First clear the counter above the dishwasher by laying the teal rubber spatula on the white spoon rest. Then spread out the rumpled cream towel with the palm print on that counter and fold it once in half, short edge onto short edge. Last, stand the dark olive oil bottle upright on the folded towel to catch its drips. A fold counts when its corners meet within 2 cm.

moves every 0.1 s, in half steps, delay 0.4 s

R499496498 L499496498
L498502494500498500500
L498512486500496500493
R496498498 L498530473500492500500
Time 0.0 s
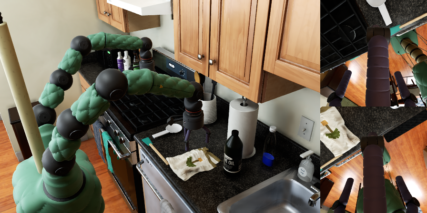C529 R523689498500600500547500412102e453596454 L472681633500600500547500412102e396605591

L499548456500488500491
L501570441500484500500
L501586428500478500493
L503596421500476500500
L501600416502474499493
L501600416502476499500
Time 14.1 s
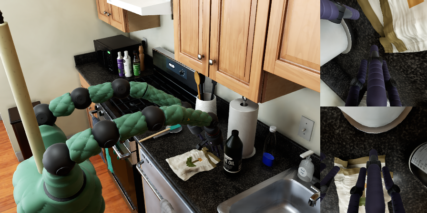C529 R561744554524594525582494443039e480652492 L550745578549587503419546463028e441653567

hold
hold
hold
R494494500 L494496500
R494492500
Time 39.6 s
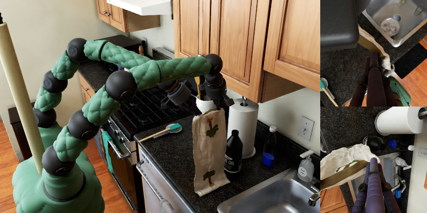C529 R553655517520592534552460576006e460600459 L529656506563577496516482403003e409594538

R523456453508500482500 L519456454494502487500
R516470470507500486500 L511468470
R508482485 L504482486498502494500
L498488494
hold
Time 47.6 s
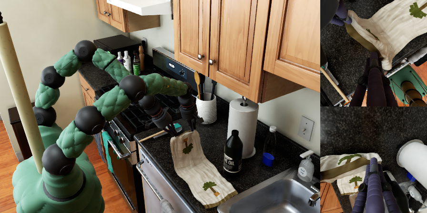C529 R528714563517597515546479586006e465619492 L505714551551586508525494403003e409603561

R455580573 L451584575501496507500
R458576571498498501500 L452580573501498507500
R460572570500498503500 L454576572501498507500e508550552
R462566565 L458572568
R466562559503498500500 L462566563501498504500
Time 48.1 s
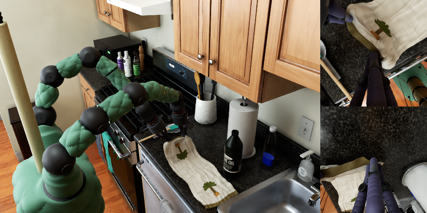C529 R518734580516598511544483588006e463634508 L495733568545588513529500404003e410613570

R471552549 L465554551
R476538537504498499500 L472542541
R484524524 L480528526
R491512514504500499500 L485518513503500500500
R494504505504500499500 L490508506
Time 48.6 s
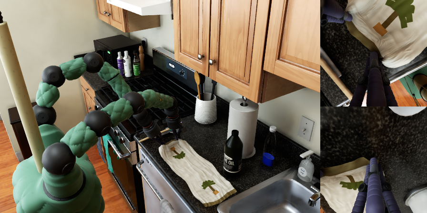C529 R510750595514598510543485589006e459651521 L487749583541590514531501405003e410623579

hold
hold
hold
hold
hold
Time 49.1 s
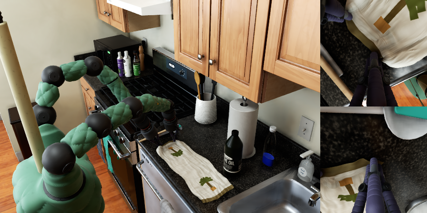C529 R507756601515598512543483589006e457657525 L483756589541590515531502405003e408628582

R500496497498500501537 L497498497500500500540
hold
hold
hold
hold
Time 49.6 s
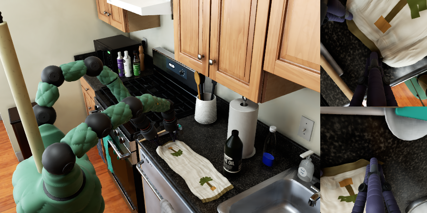C529 R506756601515598512543482589006e457657525 L483756589541590516531502405003e408629582

hold
hold
hold
R497490497 L499492496
R499480496 L499480496
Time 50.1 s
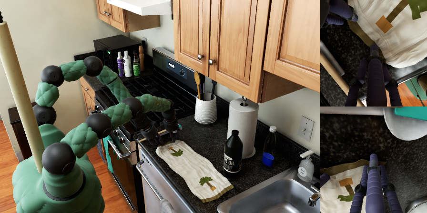C529 R507756601514598512543483589030e457658525 L483755590541590516531502405041e408628582

R502464490 L502464490498502501500
R507450478500504500500 L506450479498504501500
R519446457500508500500 L516446457496508501500
R532450433499516498500 L526452432496514501500
R545464408497520500500 L538462406493520501500
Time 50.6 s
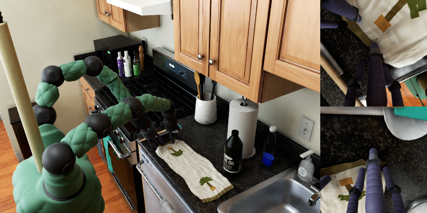C529 R507755601514598512543483589043e457657525 L483755589541590515531502405041e408628582

R554474392496524501500 L546476388491524502500
R559486382496526501500 L549486377489526502500
R562490379494528500500 L551492373489528502500
R562492377494528500500 L550492372489528502500
R562490377494528500500 L548492373489528502500
